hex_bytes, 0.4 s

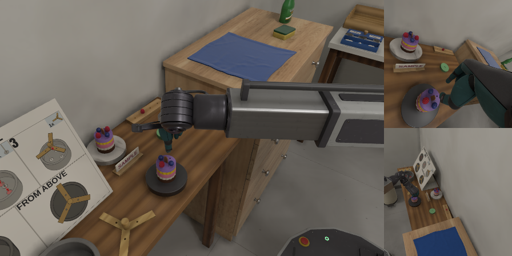R -50 562 588, 0 100 3, -15 -3 99, 12, tips 15 25 122, 15 70 123, 7 36 86, -9 31 79, -18 32 70. Base. Camera 1495, 2 65 76, 100 -3 0

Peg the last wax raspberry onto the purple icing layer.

8D6C7F8C38227FF58BDCD800800800800800800800800800800800800800800800800800800
